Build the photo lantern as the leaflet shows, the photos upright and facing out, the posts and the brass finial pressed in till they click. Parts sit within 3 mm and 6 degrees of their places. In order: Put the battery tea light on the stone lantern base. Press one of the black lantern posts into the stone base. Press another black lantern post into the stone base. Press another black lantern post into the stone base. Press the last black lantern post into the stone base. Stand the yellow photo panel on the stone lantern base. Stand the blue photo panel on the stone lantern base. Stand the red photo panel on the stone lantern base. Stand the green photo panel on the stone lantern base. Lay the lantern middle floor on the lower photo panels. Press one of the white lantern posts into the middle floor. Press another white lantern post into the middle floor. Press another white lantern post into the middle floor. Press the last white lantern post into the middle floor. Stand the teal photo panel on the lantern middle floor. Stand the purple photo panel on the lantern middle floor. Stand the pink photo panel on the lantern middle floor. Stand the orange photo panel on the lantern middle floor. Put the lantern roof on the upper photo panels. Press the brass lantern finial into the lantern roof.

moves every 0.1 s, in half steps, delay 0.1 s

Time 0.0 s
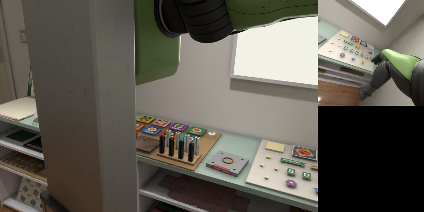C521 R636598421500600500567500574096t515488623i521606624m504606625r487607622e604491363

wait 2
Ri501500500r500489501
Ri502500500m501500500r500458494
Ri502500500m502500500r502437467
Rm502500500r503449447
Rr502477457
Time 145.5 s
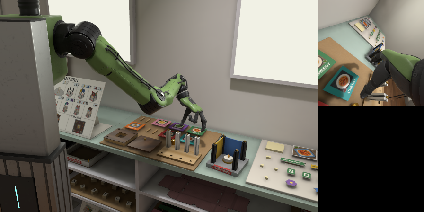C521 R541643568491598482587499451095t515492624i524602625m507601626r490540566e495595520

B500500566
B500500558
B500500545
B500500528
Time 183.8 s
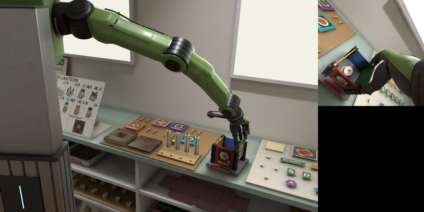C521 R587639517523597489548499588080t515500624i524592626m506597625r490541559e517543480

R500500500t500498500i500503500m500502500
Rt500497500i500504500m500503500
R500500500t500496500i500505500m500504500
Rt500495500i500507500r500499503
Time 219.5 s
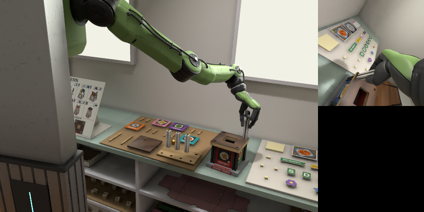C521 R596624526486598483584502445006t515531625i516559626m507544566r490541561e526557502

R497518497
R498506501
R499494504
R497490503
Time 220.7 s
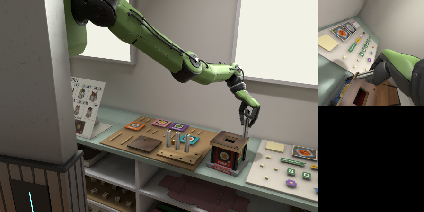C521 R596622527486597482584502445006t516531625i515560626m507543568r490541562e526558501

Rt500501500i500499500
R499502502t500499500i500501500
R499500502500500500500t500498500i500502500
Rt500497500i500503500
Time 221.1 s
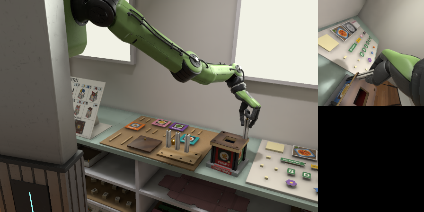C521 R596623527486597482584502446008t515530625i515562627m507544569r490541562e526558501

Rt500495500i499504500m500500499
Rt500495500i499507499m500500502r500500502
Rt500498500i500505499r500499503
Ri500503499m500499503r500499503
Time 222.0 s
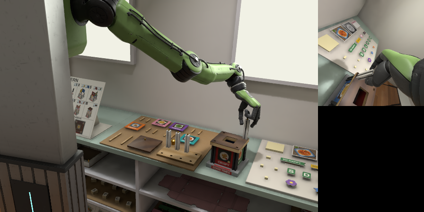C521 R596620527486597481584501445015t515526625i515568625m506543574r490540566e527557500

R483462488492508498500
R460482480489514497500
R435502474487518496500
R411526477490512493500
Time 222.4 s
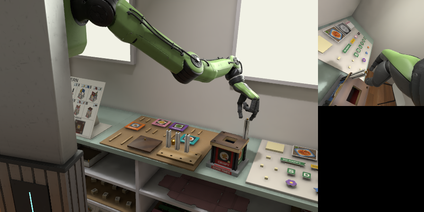C521 R590614524487596476579495439015t515526625i515568626m506543574r490540566e526560495

R394542483495504490500
R389552487500498492500
R390554490506494495500
R395554494511494499500
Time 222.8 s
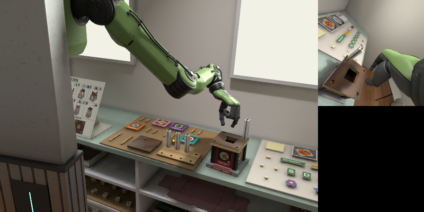C521 R569623520493596474577489438015t515526625i515568626m506543574r490540566e517571481

R401552495512494502500
R421542497512496502500
R444530498510498503500
R470516502506500502500
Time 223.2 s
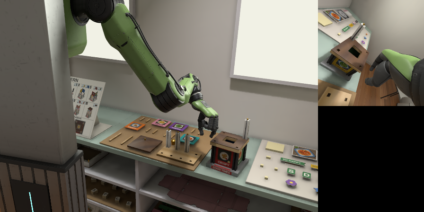C521 R550632518494598482580494440015t515526625i515568626m506543574r490540566e508577472

R489506503
hold
hold
hold
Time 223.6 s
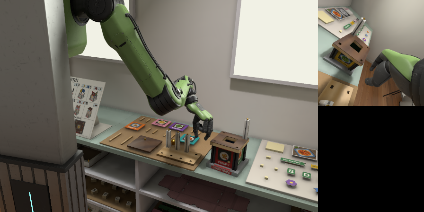C521 R548633519493598484580496440015t515526625i515568626m506543574r490540566e508577472

hold
R500500500 B500500504
B500500518
B500500537
B500500552
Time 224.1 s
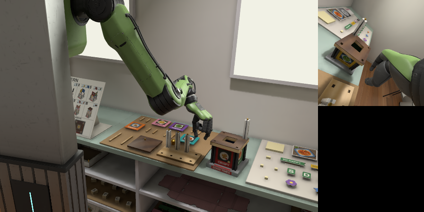C521 R546633523494598484582496442015t515526625i515568626m506543574r490540566e508577476

R499498504 B500500557
B500500551
B500500538
B500500519
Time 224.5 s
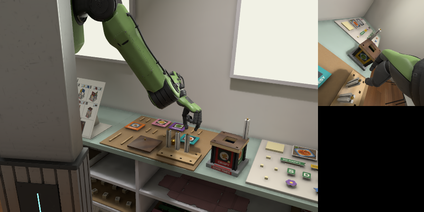C521 R537633543496598483590496456015t515526625i515568626m506543574r490540566e507577490

hold
R499502497
hold
hold
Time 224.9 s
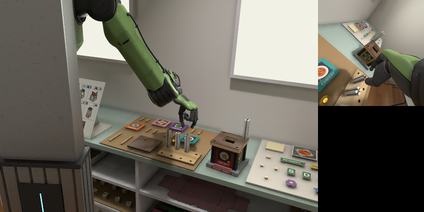C521 R536633545497598483590496458015t515526625i515568626m506543574r490540566e506577491

hold
R499518493496506503500
R500536487493510505500
R500548491495508504500
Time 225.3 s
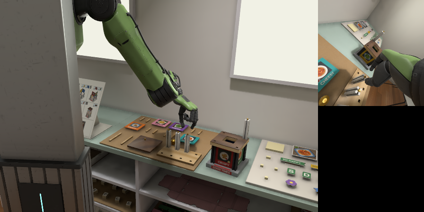C521 R536636544495598481589496455015t515526625i515568626m506543574r490540566e505578492

R502550496502504505500
R501542498
R500530500503500504500
R500516500
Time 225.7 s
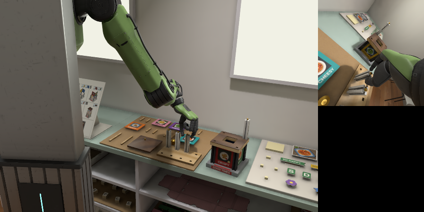C521 R536646543491598481588499452015t515526625i515568626m506543574r490540566e503580494

hold
hold
Rt500506500i500495500
Rt500507500
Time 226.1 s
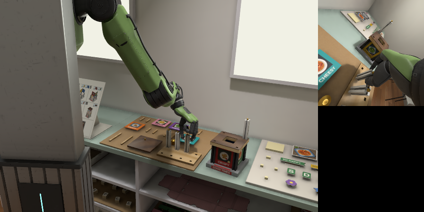C521 R536647543490598481588500453015t515526625i515568626m506543574r490540566e502580494

Ri500494500
Rt500506500i501494500
Rt500506500i501494500
Rt500504499i501496499
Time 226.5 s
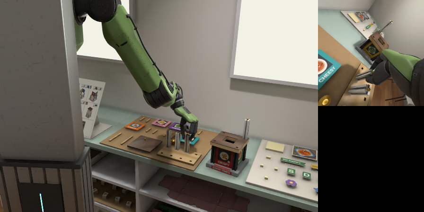C521 R536647543490598481588500453005t515532625i516562626m506543574r490540566e502580494

Rt500506498i500494498m500500497r500500498
Rr500500497
Ri500495498m500500497r500500497
Rm500500497r500500497
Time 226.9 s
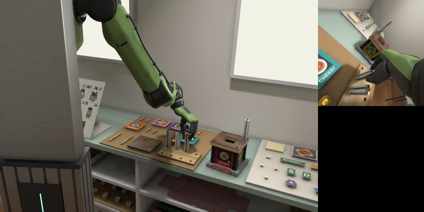C521 R536647543490598481588500453005t515533625i515561626m506543572r490540564e502580494

hold
R500496500m500500497r500501498
R499480502499500497500
R500464504497500496500
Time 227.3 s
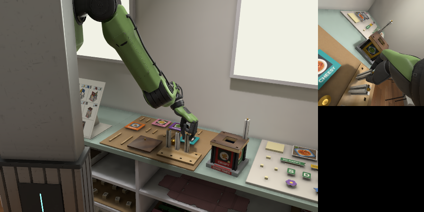C521 R536647543491598481588500453005t515533625i515562625m506544569r490540561e502580494

R516454516496498495500
R538450530495498497500
R564446546495498497500
R583444557496498498500
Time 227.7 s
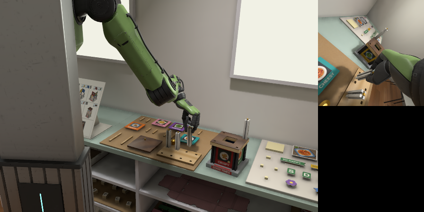C521 R541636547493597479589496454005t515533625i515562625m506544568r490541561e507576500

R593444560497496501500
R591446554501496503500
R573454542
R551468528504498502500
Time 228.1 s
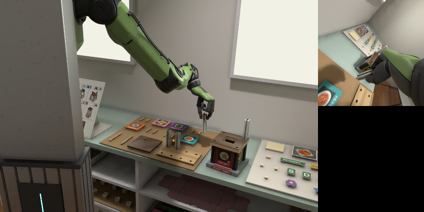C521 R558626558493597477589496455005t515533625i515562625m506544568r490541561e513569511

R526484514
hold
R500498500501500498500
hold
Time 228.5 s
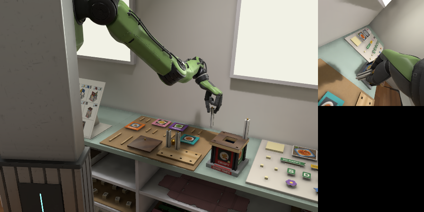C521 R565622563492597479590498456005t515533625i515562625m506544568r490541561e515565517

R498498499
R498490499e501490498
R500474500e500474500
R500460500e500462500
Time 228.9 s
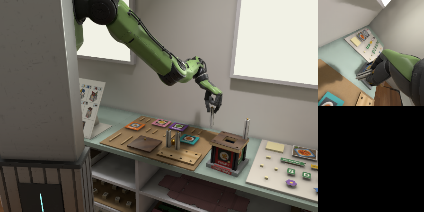C521 R565620562492597479590498456005t515533625i515562625m506544568r490541561e515563516

R498456499e500458500
R498464499e500462500
R498480499e500478500
R500496500t502505498m500500499r500500499
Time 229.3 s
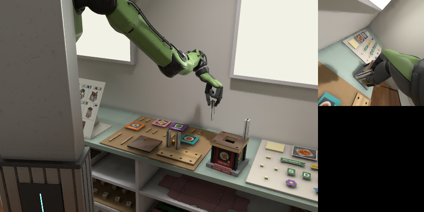C521 R565612562492597479590498456005t515533625i515562625m506544568r490541561e515555516

hold
hold
hold
hold
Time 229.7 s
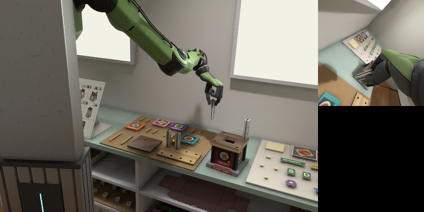C521 R565612562492597479590498456005t517533624i515562625m506544567r490541560e515556516

B500500493
Rt499505499 B500500478
R501500498 B500500461
R503500495 B500500454
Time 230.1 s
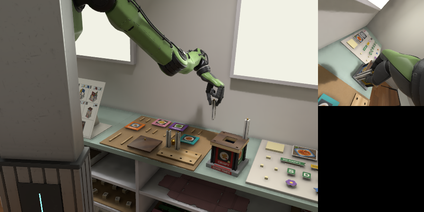C521 R568612557492597479588497452005t516533624i515562625m506544567r490541560e517556510

B500500459
B500500475
R496498505
R495498507
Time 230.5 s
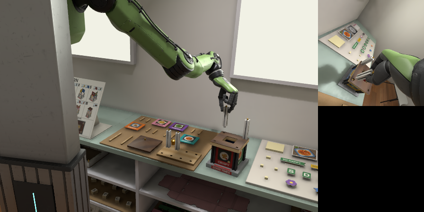C521 R576612540489597480583498444005t516533625i515562625m506544567r490541560e520556502

hold
hold
hold
R501510498
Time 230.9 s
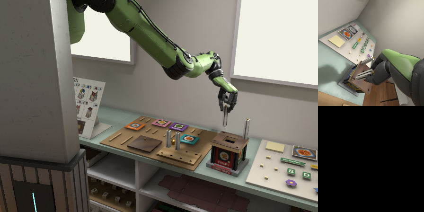C521 R576612541489597480583498444005t516533625i515562625m506544567r490541560e520556502

R500520500502500501500
R498524499
R500522500502500501500
R501514498
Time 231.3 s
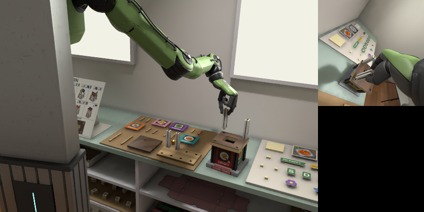C521 R576616541489598481583499444005t516533625i515562625m506544567r490541560e519556503

R500504500
hold
hold
R498502499
R498506499
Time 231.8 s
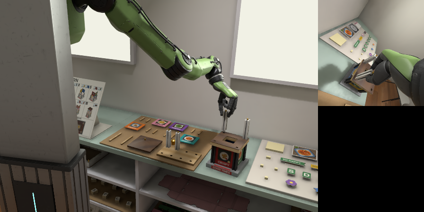C521 R576617541489598482583499444005t516533625i515562625m506544567r490541560e518556503

hold
R500502500
hold
hold
R500500500500498500500
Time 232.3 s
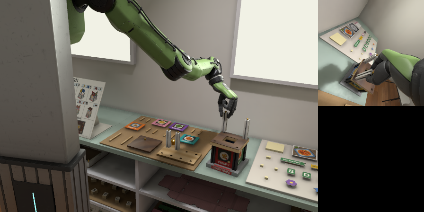C521 R576618540489598482583499444005t516533625i515562625m506544567r490541560e518557503

R501502498
R501504498
R501504498
R500504500
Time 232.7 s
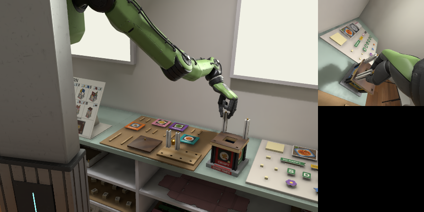C521 R576619540489598482583499445005t516533625i515562625m506544567r490541560e518557503

R500506500
hold
R500502500500500500500
hold
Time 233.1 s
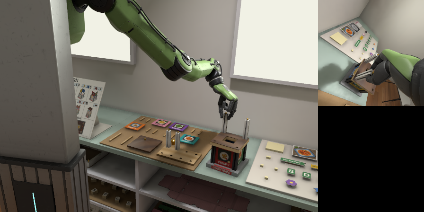C521 R576620540488598482583500445005t516533625i515562625m506544567r490541560e518557503

hold
R499502502500502500500
R497506501502502501500i500496499
R497512501t500504499i500497499m500500501r500500501
R498514499
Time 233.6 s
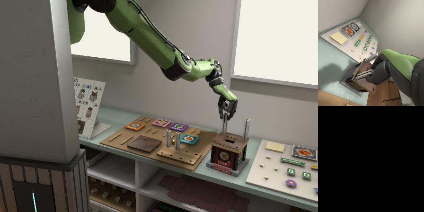C521 R576621540488598483583500444005t515533624i515562625m506544567r490541560e518557504

R499516497
R500518496502500501500m500500501r500500501
R498520495
R497522492i500498500r500500501
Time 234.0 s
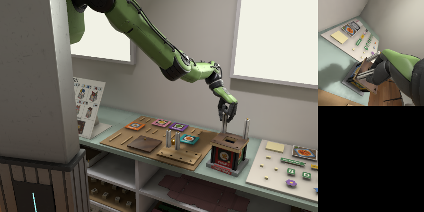C521 R576623540488598484583501444005t515532625i515561625m507544566r490541561e517557504

Rt501504499m500500504
R498516495
R498506499
R499494502
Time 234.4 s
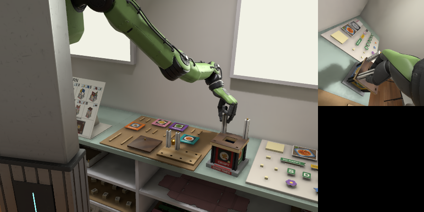C521 R576624540488598484583501444006t515532625i515562626m507544566r490541562e517557504

R500488500498500499500
R499488497
R499490497
hold
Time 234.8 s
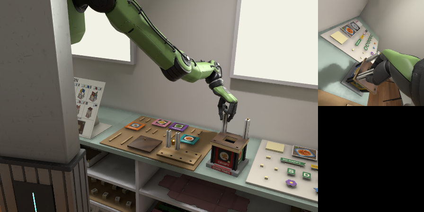C521 R576622540488598483583500444005t516533624i515562626m507544570r490541562e518557503

hold
hold
R499502502
R499504502t500502499
